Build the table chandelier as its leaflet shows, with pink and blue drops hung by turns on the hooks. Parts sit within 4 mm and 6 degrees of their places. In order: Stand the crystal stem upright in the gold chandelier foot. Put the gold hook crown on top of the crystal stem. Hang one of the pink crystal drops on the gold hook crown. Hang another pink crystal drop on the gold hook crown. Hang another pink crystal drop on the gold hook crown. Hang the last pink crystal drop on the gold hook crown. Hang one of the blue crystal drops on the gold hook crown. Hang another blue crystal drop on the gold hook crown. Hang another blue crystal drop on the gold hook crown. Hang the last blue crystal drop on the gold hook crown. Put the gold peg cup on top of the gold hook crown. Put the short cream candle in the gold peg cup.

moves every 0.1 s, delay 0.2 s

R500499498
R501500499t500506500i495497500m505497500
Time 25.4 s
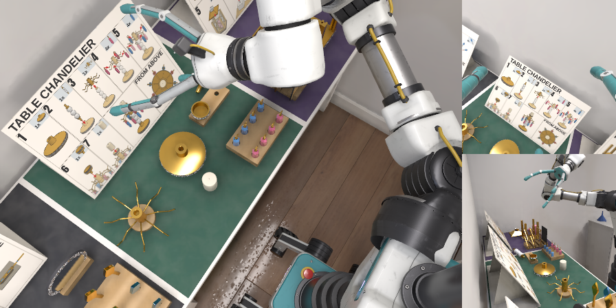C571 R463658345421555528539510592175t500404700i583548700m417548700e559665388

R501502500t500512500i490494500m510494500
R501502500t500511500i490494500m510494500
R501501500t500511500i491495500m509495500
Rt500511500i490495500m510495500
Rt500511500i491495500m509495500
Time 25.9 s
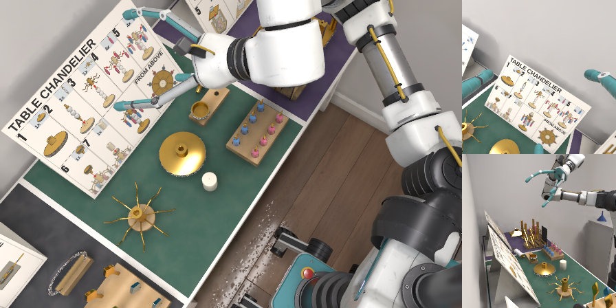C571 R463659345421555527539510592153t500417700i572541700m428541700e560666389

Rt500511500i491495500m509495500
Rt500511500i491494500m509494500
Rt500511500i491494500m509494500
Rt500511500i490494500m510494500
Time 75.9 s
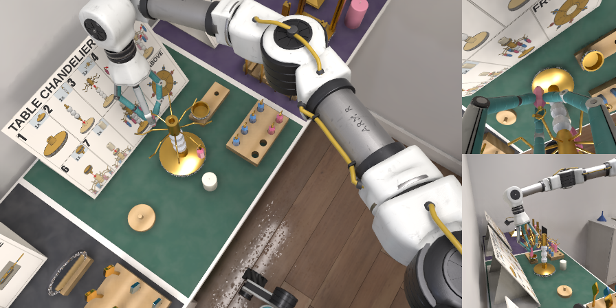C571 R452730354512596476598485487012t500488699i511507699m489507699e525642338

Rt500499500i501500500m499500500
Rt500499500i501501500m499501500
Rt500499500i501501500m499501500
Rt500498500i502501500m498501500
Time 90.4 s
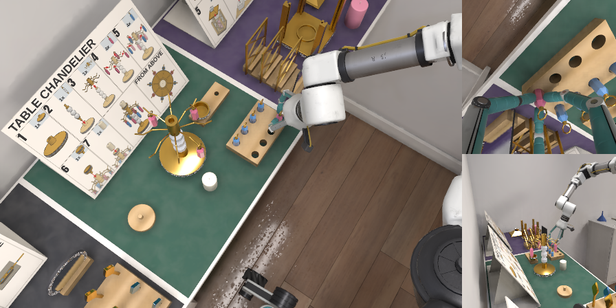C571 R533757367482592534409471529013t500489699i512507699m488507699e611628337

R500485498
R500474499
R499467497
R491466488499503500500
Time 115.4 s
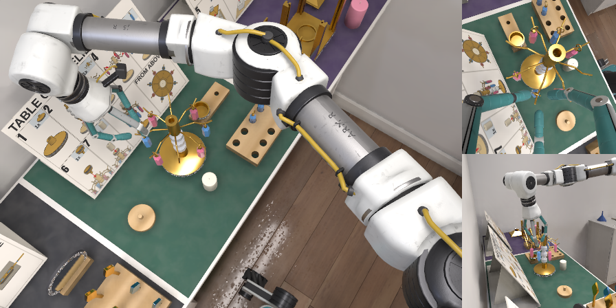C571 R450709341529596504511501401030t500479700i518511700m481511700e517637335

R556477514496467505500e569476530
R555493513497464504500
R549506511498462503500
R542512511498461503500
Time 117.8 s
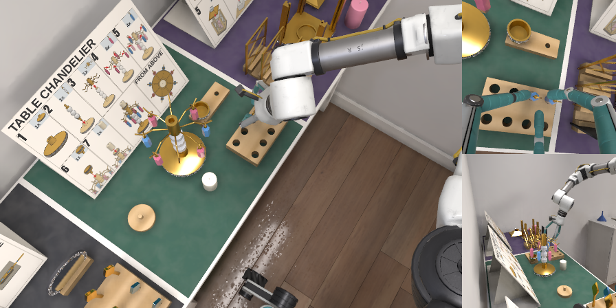C571 R515745365481591536577491563030t500479700i518511700m482511699e604630340

R499527501
R498527501t500503500i498498500m502499500
R499521501t500506500i496497500m504498500
R499514500i496497500m504498500
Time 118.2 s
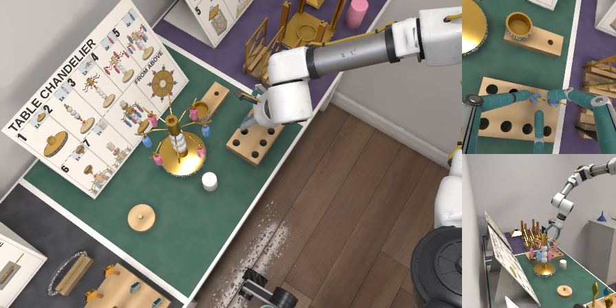C571 R515753366481591536577491563029t500479700i518510700m482511699e600633341

R501507499t500506500i495498500m504498500
R500503498t500505500i495498500m504498500
Rt500506500i495497500m504497500
Rt500501499i499499499m500499500
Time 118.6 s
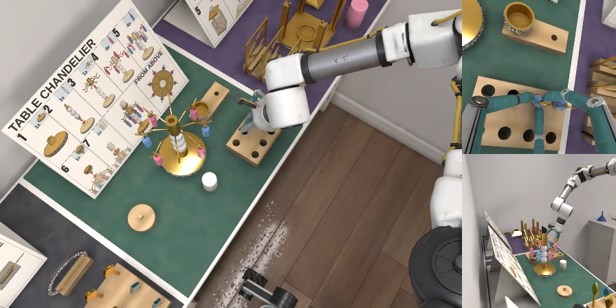C571 R515757366481591536577491563016t500487700i513508700m487508699e598635342

Rt500505498i493496497m505496498
Rt500508497i489493495m510494496
hold
R500498499
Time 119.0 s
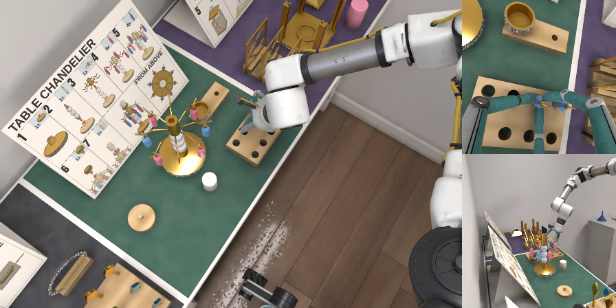C571 R515757366481591536577491563013t500488699i512507699m488507699e598635342

R500492499i491494497
R500484499
R500474499
R500466497
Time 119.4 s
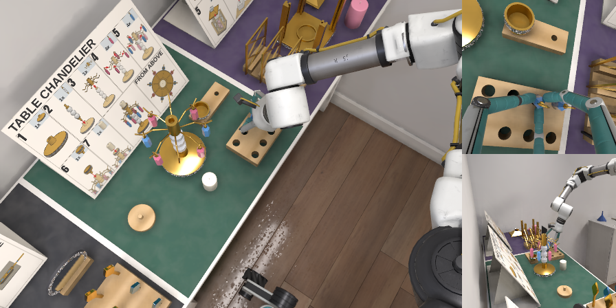C571 R515755366481591536577491563013t500488699i511507699m488507699e599634342

R495467488499502500500
R489471475498504500500
R481474460498508500500
R477475448497512499500e476503509
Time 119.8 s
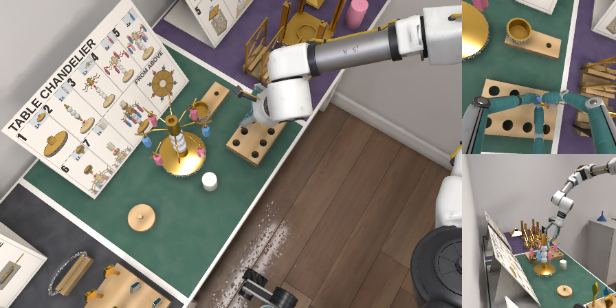C571 R513744363481592535579492561013t500488699i511507699m488507699e602631341

R475475441497517499500
R475475440496521499500
R473476440496524499500t500508497m511495496
R469476443497526499500
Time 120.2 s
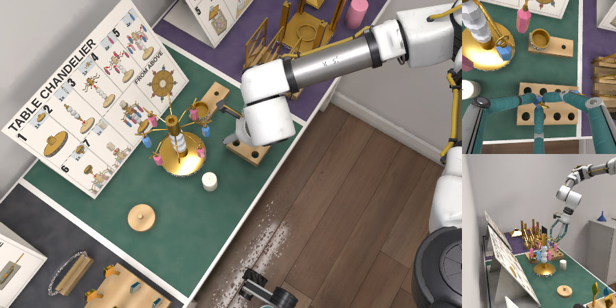C571 R505736344488593534589494546013t500488699i511507699m488507699e591634345

R460478448498525499500t500509497i489493496m512494496e427515507
R452481454498523498500t500507498i490493496m511495496e421514502
R445485463499519498500i491493497m510495497e421512496
R444489471499515499500
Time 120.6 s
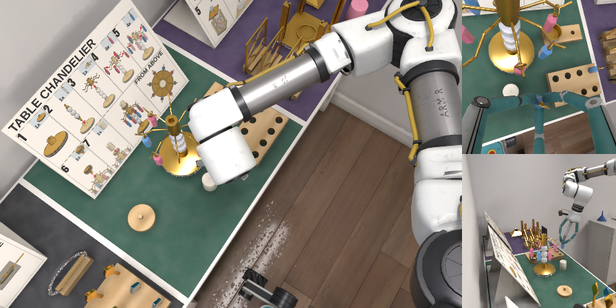C571 R492729325500594533598495517013t500489699i511507699m488507699e565639347

R452494482500510500500i491494497
R463498493500507500500
R479499498
hold
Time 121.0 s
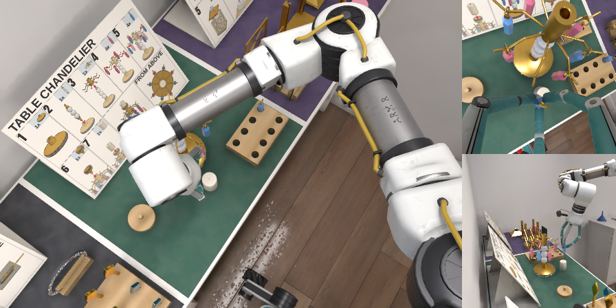C571 R473726318506595532600493501013t500489699i511507700m488507699e543643344

R499499499
hold
hold
R500499499
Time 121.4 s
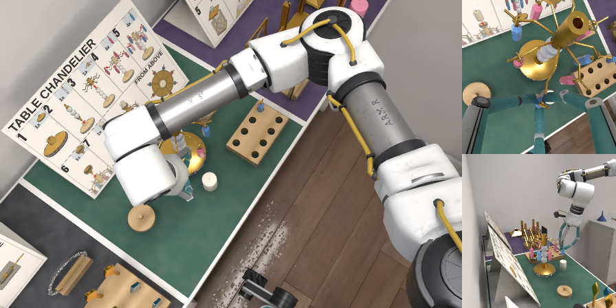C571 R472726318506595532600493501013t500489699i511507700m488507699e541643343

hold
R500499499
R500499499
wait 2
R499498503499501497500
R498498507497501495500
R497499509497501496500
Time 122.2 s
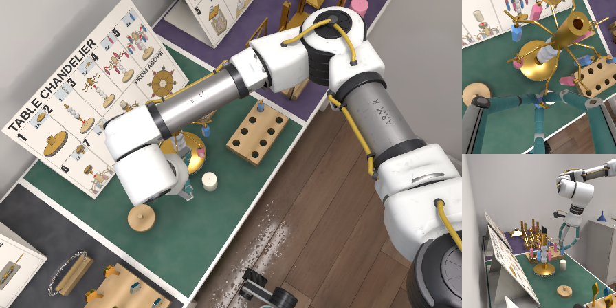C571 R472727319507595531600492500013t500489699i511507700m488507699e540643343

R497501509
R498503510
R499505510
R499507510
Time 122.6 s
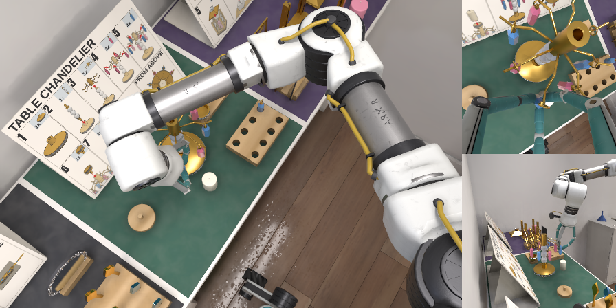C571 R471727322511595528599489500013t500489699i511507700m488507699e540643343

R498507508
R499506504
R499504501
R500502499
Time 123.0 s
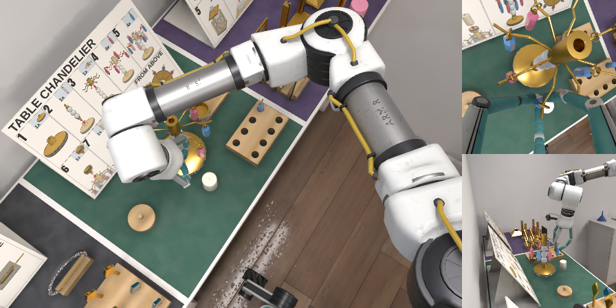C571 R471730326511595528599489500013t500489699i511507700m488507699e541644343

hold
Rt500506498m511495495
hold
hold
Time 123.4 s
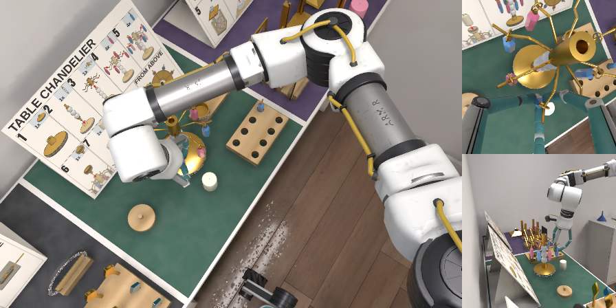C571 R470731326511595529599489500013t500489699i511507700m488507699e541644343

R501499499500499501500
R501499498500497502500t500505498i493496497m508496497
R501499498500497502500t500502499i498499499m503499499
Rt500499500i501500500m499500500
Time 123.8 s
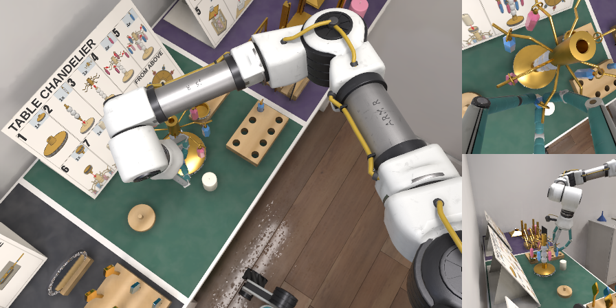C571 R470731326509595529600490502013t500488699i512507699m488508699e542644343

R500499499t500499500i501501500m499501500
Rt500498500i501501500m499501500
Rt500498500i502501500m498501500
Rt500494500i504502500m495502500
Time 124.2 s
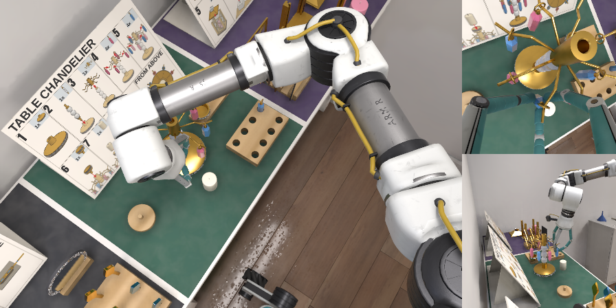C571 R470731326508595529600491503017t500487699i513508700m487509699e543644344

Rt500494500i504502500m496502500
Rm498501500
hold
hold
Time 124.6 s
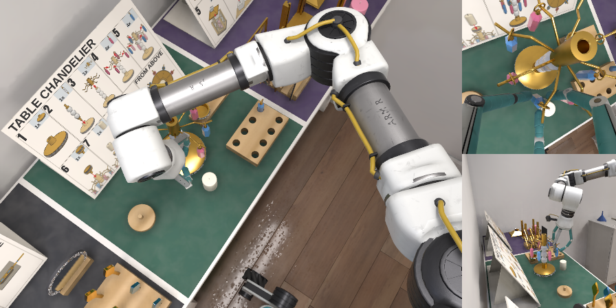C571 R470731326508595529600491503028t500480699i518510700m482511699e543644344

hold
R501493499
R501487500
R502479502m500500501
R503473503
R504466504
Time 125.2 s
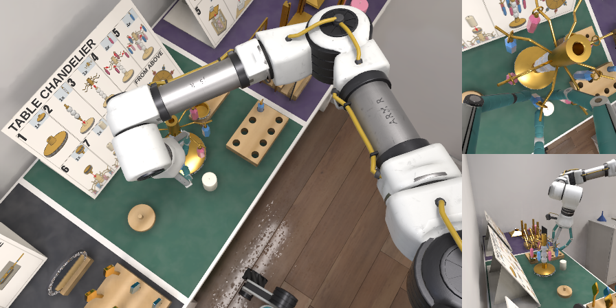C571 R471726327508595529600491503028t500480699i518510700m482511700e543643344

R506462506t500499501i501500500m499500500
R514465514500500501500
R525472524500500502500t500499500
R538483535500500503500
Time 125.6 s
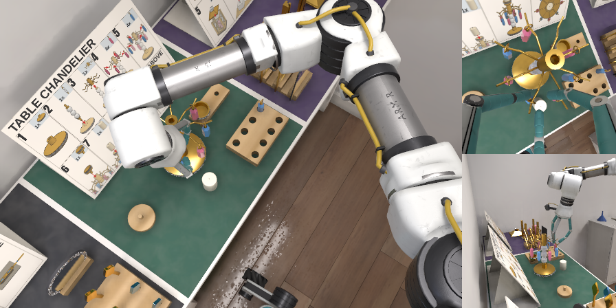C571 R474714331507596529600492503030t500479700i518510700m481511700e548637346

R548494544500500504500
R553504548500499505500
R554511549500499507500
R554517548500499508500
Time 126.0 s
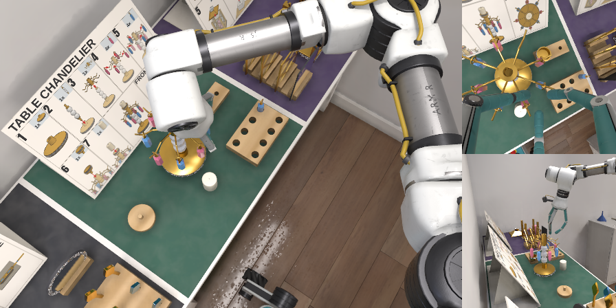C571 R488712344502596529600496503030t500478699i518510700m481511700e571633348

R553523546500499508500
R550530544501499508500
R547537542501499508500
R541545537501500507500
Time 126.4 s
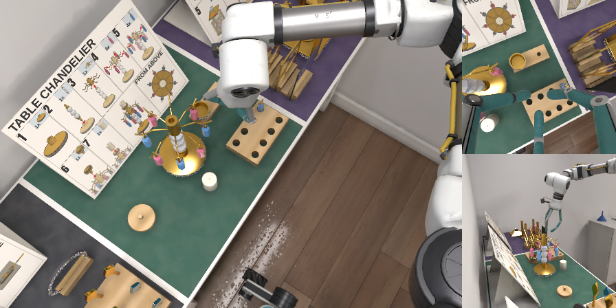C571 R506721362493596528600506505030t500478699i519510700m481511700e598629343

R535549530500500505500
R524547520500499504500
R514539511
R506524503
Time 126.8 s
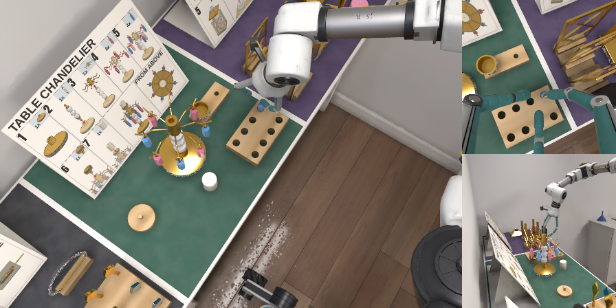C571 R520740374486595528599513505030t500478699i519510700m481511700e607628339

hold
hold
R500499498
hold
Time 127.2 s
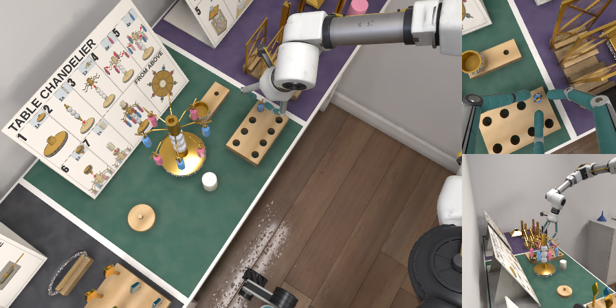C571 R520744375485595528599514506030t500478699i519510700m481511700e606629339

R500501498
R500509498
R500519499
R500526499
R500527499t500503500i497498500m503498500
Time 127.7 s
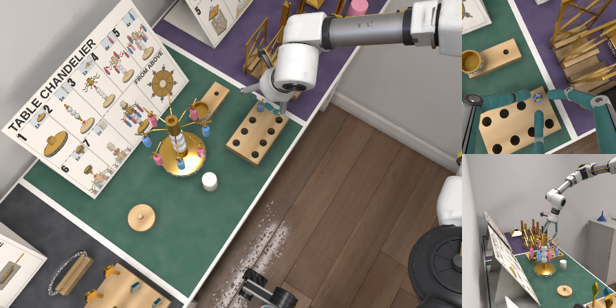C571 R520748375485595528599514506030t500478699i519510700m481511700e605630340

R500522498t500505500i495497500m505497500
R500514498t500505500i495497500m505497500e492504503
R500507498t500505500i495497500m505497500
R500502499t500505500i495497500m505497500
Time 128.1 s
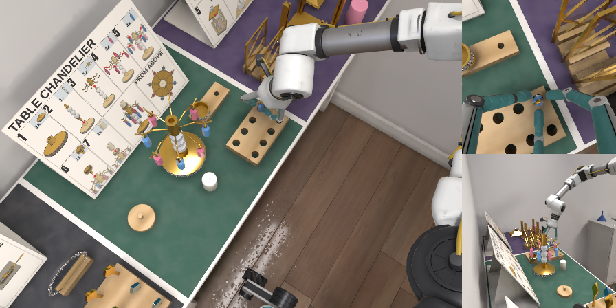C571 R520756375485595528599514506020t500483699i514508700m486508700e601634341

Rt500505500i495497500m505497500
Rt500502499i496498498m504498498
Rt500506497i491495496m509495496
Rt500510496i486492494m514492494
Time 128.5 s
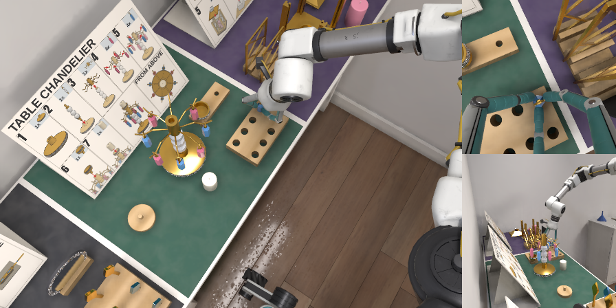C571 R520757375485595529599514506014t500486700i512506700m488507700e601633341

Rt500511496i486492494m514492494
R500498498i486492494
R500492498
R500484498
